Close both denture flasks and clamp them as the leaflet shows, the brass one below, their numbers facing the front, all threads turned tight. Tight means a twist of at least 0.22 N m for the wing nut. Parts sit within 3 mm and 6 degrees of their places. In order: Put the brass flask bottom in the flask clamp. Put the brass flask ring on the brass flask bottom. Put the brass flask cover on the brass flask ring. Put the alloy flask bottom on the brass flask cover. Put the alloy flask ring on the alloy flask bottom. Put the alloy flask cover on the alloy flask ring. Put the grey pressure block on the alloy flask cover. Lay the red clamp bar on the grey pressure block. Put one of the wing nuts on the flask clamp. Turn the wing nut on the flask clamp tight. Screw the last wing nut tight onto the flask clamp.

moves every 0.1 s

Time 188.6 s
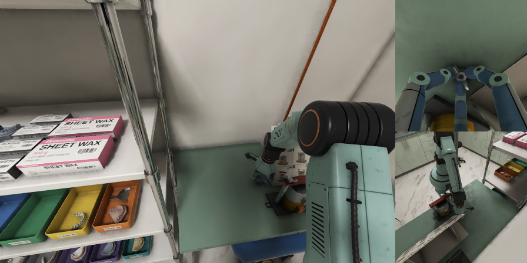C537 R580661364500600500593500535014t500484646i513507647m487506646e564539303

Ri483491490m514495493
R500498500500499500500m513496494
R500488498500495500500
R500475495500491500500i483490490
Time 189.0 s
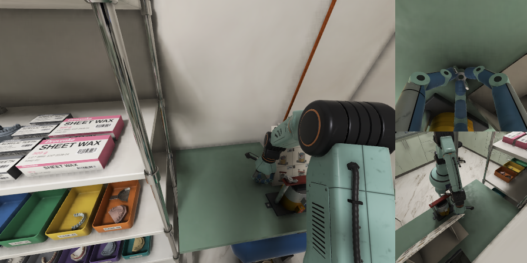C537 R580659364500600500592500538013t500485645i512508647m488506645e563538301

R502460491500484500500t500509496
R505449489500476500500
R511447490499470501500
R519449491499467501500
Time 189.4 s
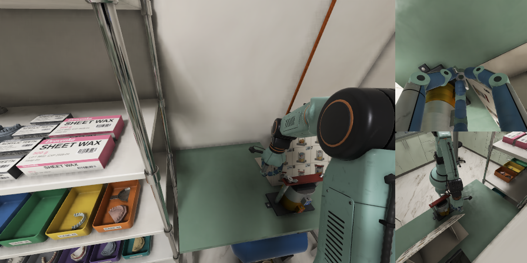C537 R583639360500600500574500567013t500485645i512507647m488506645e562528290

R526453491499466501500
R530456488499465501500
R535460485499464501500
R538464483499465501500i484490490m513497494
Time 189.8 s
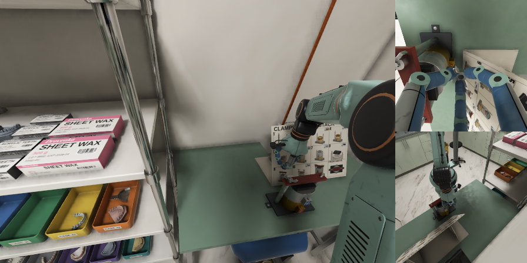C537 R595619354499600500530501595013t500485645i512507647m488506645e564523281

R541468480499466501500
R542473478500468501500
R541480477500473500500
R536488479500480500500
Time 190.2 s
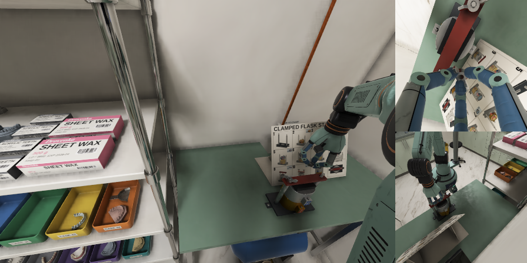C537 R611608346497600499488501599013t500485645i513507647m488506645e568521276

R527498484499487500500
R517506489499492500500
R508506495500496499500
hold
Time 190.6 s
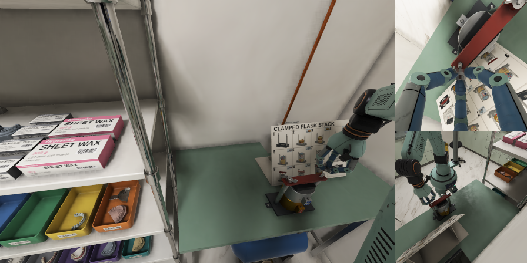C537 R622608340498600499470501595013t500485645i513507647m488506645e571521275

R500500500m513498494
R500500500499500500500
hold
hold
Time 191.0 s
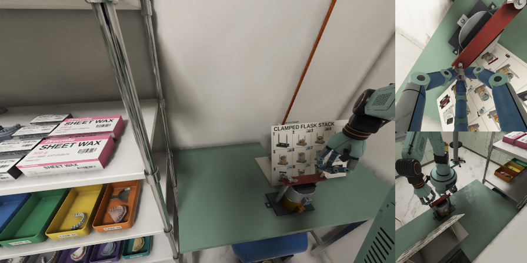C537 R622608340498600498469501595013t500485645i513507647m488507645e571522275

hold
R500502500501500501500
R501505500502500501500
R501506499502500501500
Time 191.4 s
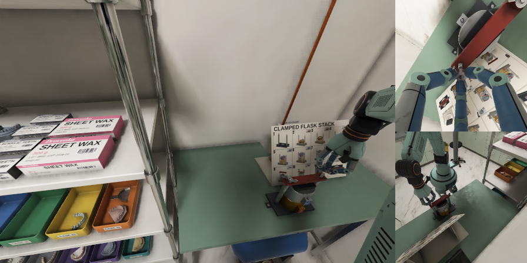C537 R622609340497600499469500595013t500485645i513507647m488507645e572522275

R500505499502500502500
R500505499502500502500
R501506500502500501500t501508496i483490489
R501506500502500501500
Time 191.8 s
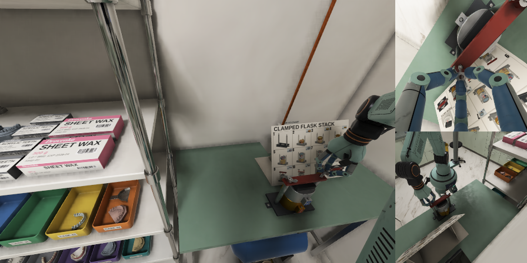C537 R622612340495600502469496595013t500485645i513507647m488507645e572522275

R500505500
R500505500
R500505500
R500504500
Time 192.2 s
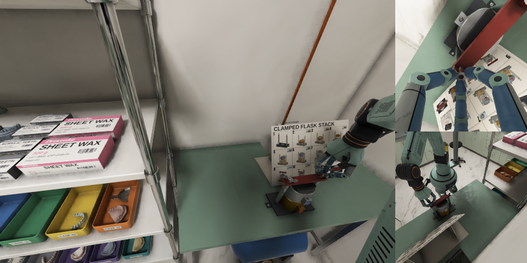C537 R622614340494600503470495595013t500485645i513507647m488507645e573522275

R500504500t501508496m512498495
R500504500
R500504500
R500504500
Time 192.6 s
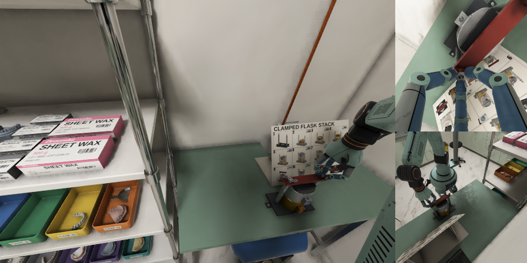C537 R622616340494600503470495595013t500485645i513507647m488506646e573522276

R500504500
R500506500
R500500500
hold
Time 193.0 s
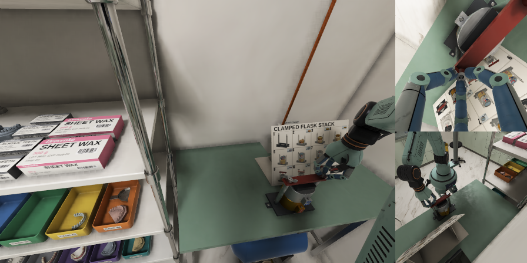C537 R622616339494600503470495595013t500486645i513508646m488507646e573522276

hold
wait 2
Rt501508496i482489489m511499495
R500500500500502500500t501508496
R500500500500508500500t501507497
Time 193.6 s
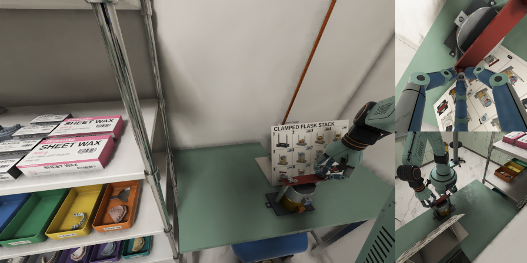C537 R622616339494600503472495596012t500485645i513508646m489507645e573522276

R500500500500515500500t501507497
R500500500500518500500t501508497
R500500500500519500500t501508497m510499496
R500500500500519500500t501508496
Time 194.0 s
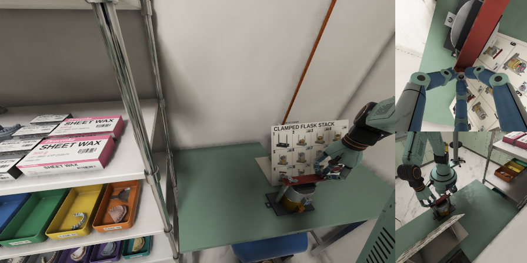C537 R622616339495600505499495600012t500485646i513507646m489507645e572522275

R500500500500516500500t501508496
R500500500500510500500t501508496
Rt501508496
Rt501508496
Rt501508496
Rt501506497i487492492m507499497
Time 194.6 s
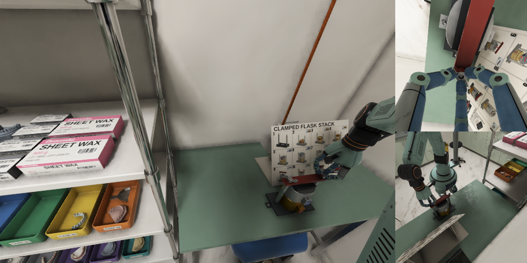C537 R622616339496600505511495599012t500485645i513507646m489507645e572521275

R499500499t500502499i496498498m502500499
Rt500499500i501501500m499501500
R499499500499500499500t500496500i502501500m497502500
R499498502t500494500i505503500m495503500
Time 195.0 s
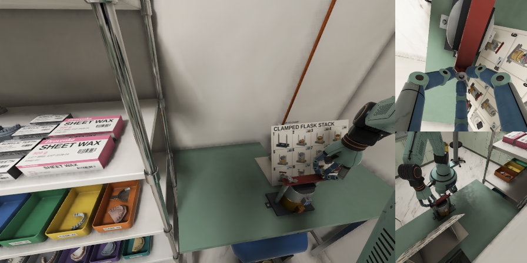C537 R622616339497600504511496599018t500483646i515509647m486508646e572521274

R500497503498500498500t500481500i515509499m483509500
R500497504497500497500t500480500i513508499m481510500
R500498504497500498500t500487501i509505500m488506501
R498498504498500499500t500499501m497502501
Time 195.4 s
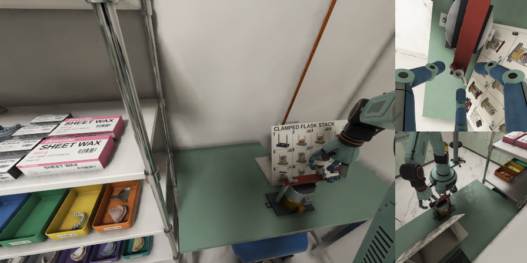C537 R622615341500600501511499599053t500464646i528516646m470517646e572522276

R491499508499502499500
R485500513500503499500t500503500
R490500521500503500500
R501500526500504500500t500503500
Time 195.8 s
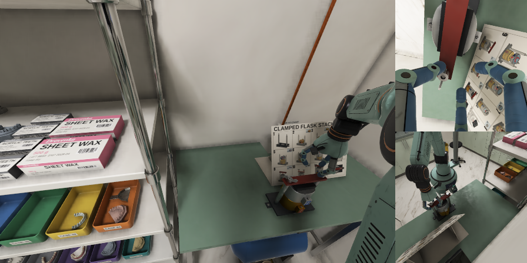C537 R618614348501600500515500599052t500464647i529517647m471517647e571523279

R513501523500504500500
R521501515500504500500t500504499
R525500503501504500500t500505499
R523500491501504500500t500504499
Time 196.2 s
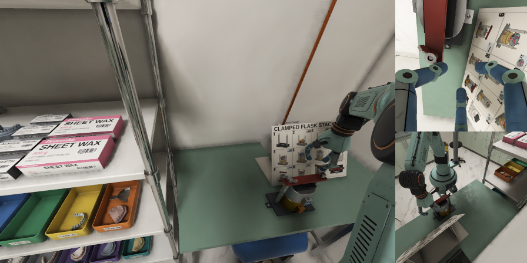C537 R627614352500600500522500598049t500469646i529517647m471517647e576528284

R514501480500503500500
R503501476500503500500
R491500478500504500500t500497500
R483500485500504500500t500496501
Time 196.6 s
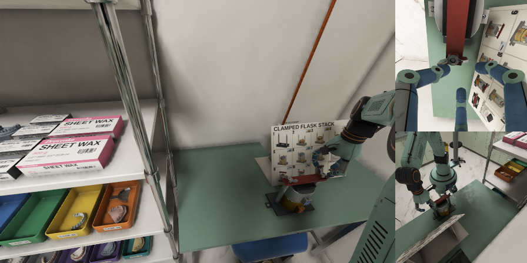C537 R627615344500600500526500596047t500472645i529517647m471517647e575525279

R478500497500504500500t500494501
R479500508500504500500t500495501
R486500518500503500500t500496501
R497501523500504500500
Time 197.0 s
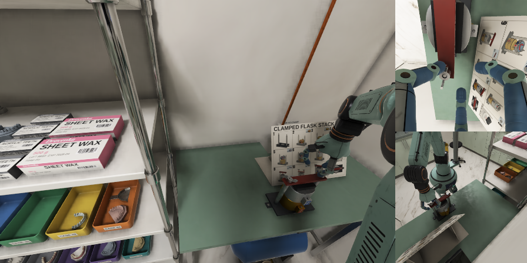C537 R620615348501600500532500595053t500464647i529517647m471517647e572523279

R509501522500504500500
R519500515500504500500t500503500
R524500504500504500500t500504499
R523500493501504500500t500505499
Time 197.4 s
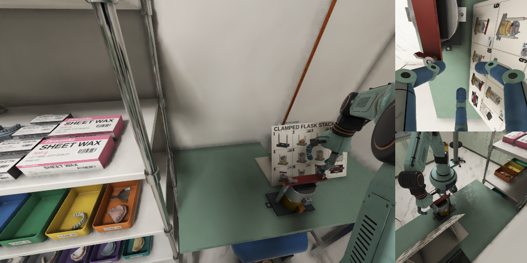C537 R626615352500600500538500593053t500464647i529517647m471517647e577528284

R517501483501503500500t500505499
R507500477500503500500
R495500477500504500500
R485500482500504500500
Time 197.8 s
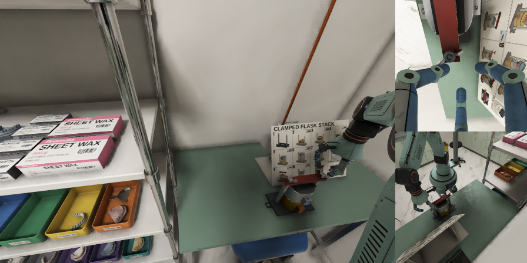C537 R629615344500600501543499590047t500471646i529517647m471517647e576525280

R479501492499504500500t500496501
R478501504499503500500t500495501
R483500515500503500500t500495501
R492500522500504500500t500497501
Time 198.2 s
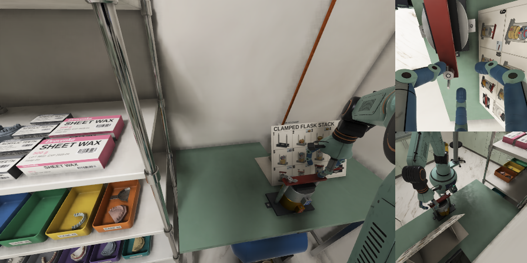C537 R621615346500600500548500588052t500465647i529517647m471517647e572523279

R505500522500504500500t500499500
R516501518500504500500t500501500
R523501508501504500500t500503499
R524500497501504500500t500505499
